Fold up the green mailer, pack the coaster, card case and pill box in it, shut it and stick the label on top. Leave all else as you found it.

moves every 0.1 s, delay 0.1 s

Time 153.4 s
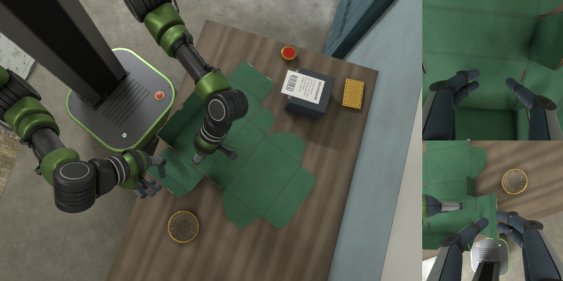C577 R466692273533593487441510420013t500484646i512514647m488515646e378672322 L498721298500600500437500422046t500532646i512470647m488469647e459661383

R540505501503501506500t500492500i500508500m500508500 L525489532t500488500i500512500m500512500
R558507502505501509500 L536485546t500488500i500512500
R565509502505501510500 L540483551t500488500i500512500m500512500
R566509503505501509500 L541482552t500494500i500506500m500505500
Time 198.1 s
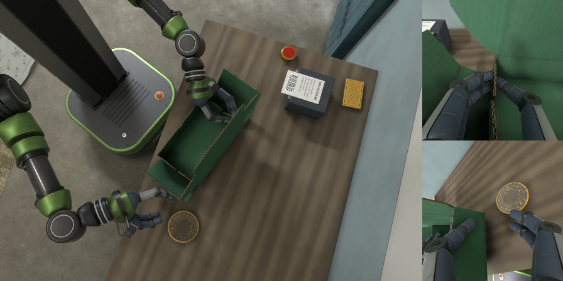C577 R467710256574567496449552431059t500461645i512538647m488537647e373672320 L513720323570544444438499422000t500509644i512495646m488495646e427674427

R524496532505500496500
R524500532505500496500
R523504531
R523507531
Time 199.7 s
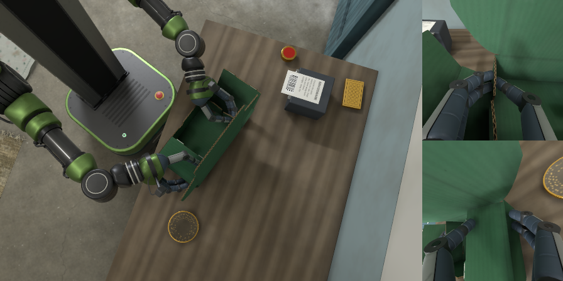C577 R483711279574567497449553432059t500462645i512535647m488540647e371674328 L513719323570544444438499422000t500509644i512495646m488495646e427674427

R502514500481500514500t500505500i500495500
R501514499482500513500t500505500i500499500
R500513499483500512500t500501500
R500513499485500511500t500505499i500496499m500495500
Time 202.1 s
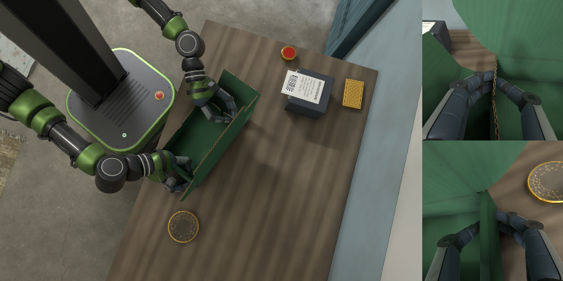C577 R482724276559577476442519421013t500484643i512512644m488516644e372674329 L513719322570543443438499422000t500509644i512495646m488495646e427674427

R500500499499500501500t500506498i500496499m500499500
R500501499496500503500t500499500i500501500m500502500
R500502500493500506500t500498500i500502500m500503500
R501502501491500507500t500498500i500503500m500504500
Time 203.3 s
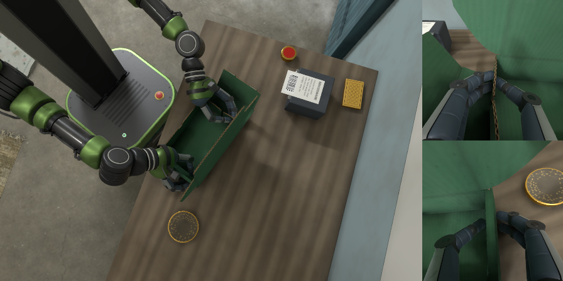C577 R482724276552579467441505419019t500480643i512514645m488517644e372674330 L513719322570543443438499422000t500509644i512495646m488495646e427674427

R500501500498500502500
R501501500497500502500i500498501m500499502
R501501500497500502500i500495500m500496500
R500500499501500499500i500499500m500495500
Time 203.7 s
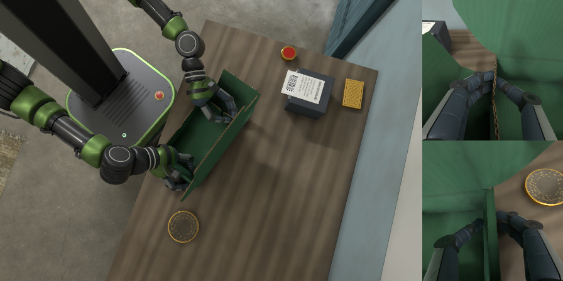C577 R482724276551579465441502419023t500476645i512514647m488517647e372674330 L513719322570543443438499422000t500509644i512495646m488495646e427674427

R500499499505500496500m500495500
R499499498508500494500m500495500
R499499497510500493500t500504499i500496499m500497499
R499499497511500492500t500513496i500490496m500491496
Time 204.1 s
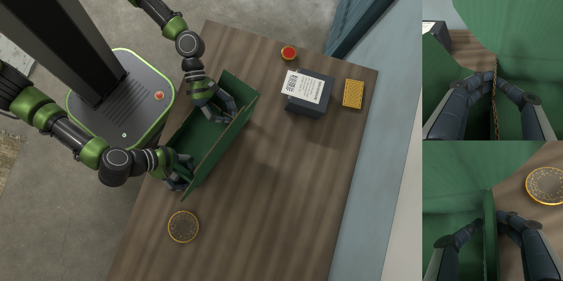C577 R482724276554578469441508420021t500475646i512514647m488513647e372674330 L513719322570543443438499422000t500509644i512495646m488495646e427674427

R499498497511500492500t500520492i500485493m500486493
R499498498511500492500t500520492i500485493m500484493
R498498499510500492500i500485494m500483493
Rt500513495i500487495
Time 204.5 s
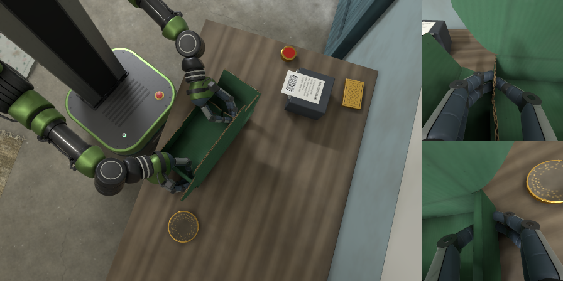C577 R481724275560577478442523421006t500486642i512507644m488510645e372674328 L514719322570543443438499422000t500509644i512495646m488495646e427674427

R499498500504500497500m500483493
Rt500512495
hold
R500499501501500499500
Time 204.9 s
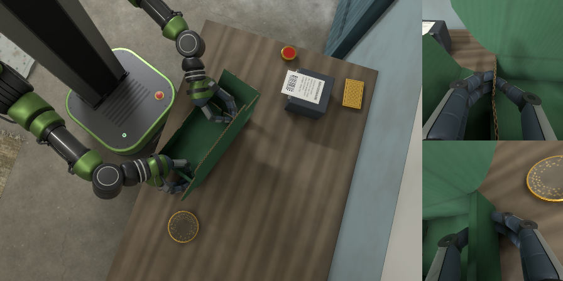C577 R481724275563576482443528423006t500485643i512505644m488509645e372674328 L514719322570543443438499422000t500509644i512495646m488495646e427674427

hold
hold
hold
R501501502493501501500i500491496m500484493
R502503503486501501500t500511496m500485494
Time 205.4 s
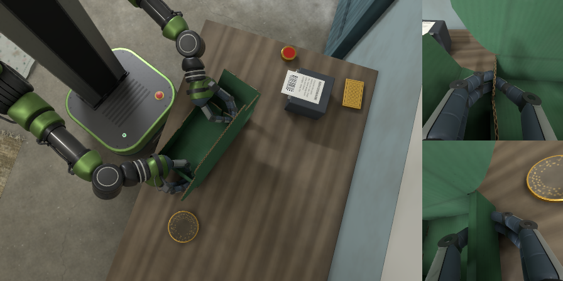C577 R481724275563575482443529423006t500485643i512505644m488509645e372674328 L514719322570543443438499422000t500509644i512495646m488495646e427674427

R503504503480502502500t500510496i500492497m500486494
R503505503478502502500m500487494
R503505503479501501500t500508497
R502506502481501501500m500489495
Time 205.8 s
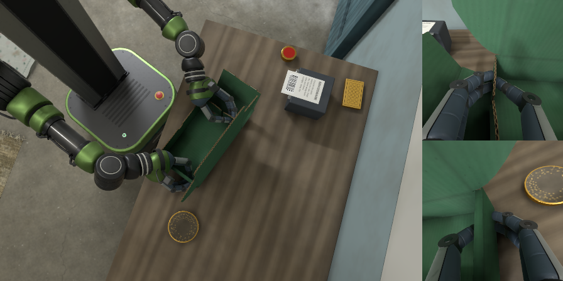C577 R482725275561572468442514420005t500485643i512506645m488508645e370674331 L513719322571543443438499422000t500509644i512495646m488495646e427674427

R502507502486501499500
R501508502491500498500i500490495
R501510502494500496500t500507498m500491497
R501512502494501495500t500509497i500491496m500493498
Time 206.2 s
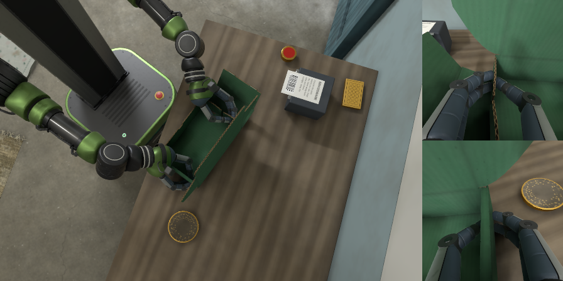C577 R482725275561567457441502419005t500485643i512507646m488507644e368674333 L513719322571543443438499422000t500509644i512495646m488495646e427674427

R501514502493502493500
R501515502493502493500t500510496i500490495m500491497
R501513502494501495500
R502511502495501497500
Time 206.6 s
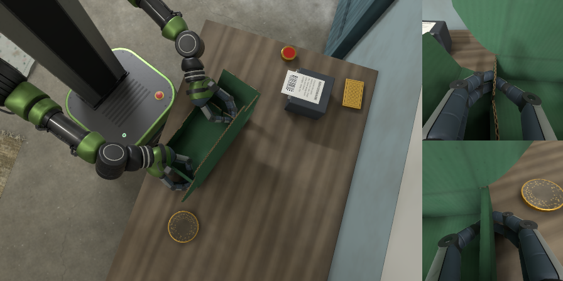C577 R482725275562566457441501419005t500485643i512506646m488506645e368674333 L513719322571542443438499422000t500509644i512495646m488495646e427674427

R502508503497501498500
R502506502498501499500
R502505502
hold
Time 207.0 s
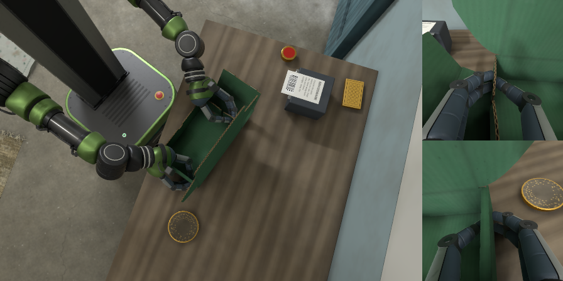C577 R482725275560567457442501419004t500485643i512506645m488506645e368674333 L513719322571543444438499422000t500509644i512495646m488495646e427674427

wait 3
R502505502498501499500t500515494i500487494m500488494
R502505502498501500500t500516493i500486493m500487494
Ri500485493
hold
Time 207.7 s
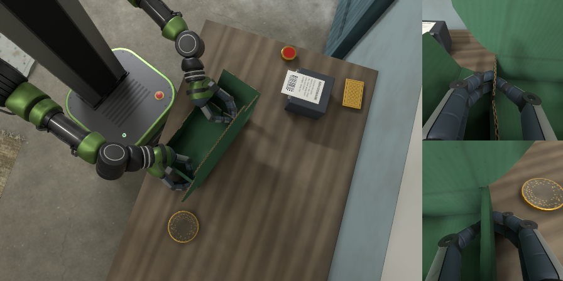C577 R482725275561567457442501419004t500486643i512506645m488506645e368674333 L513719322571543443438499422000t500509644i512495646m488495646e427674427

R502507502497501498500
R501509502496501496500
R501512502494501494500
R501515502493502493500
